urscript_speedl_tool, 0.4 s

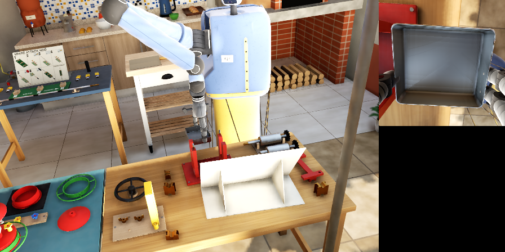R -33 898 1415, 0 100 0, -18 0 98, 125, tips 0 -76 177, 15 71 178, -15 72 178. Base. Camera 1039, -6 52 85, 99 11 0

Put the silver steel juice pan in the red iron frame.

speedl(in_tool([-0.029, -0.022, 0.081, 0.00, 0.00, 0.00]), a=5)
rq_move(71)
set_thumb([0.000, 0.000, 0.000])
set_index([0.000, 0.000, 0.000])
set_middle([0.000, 0.000, 0.000])
set_base([0.000, 0.000, 0.000])
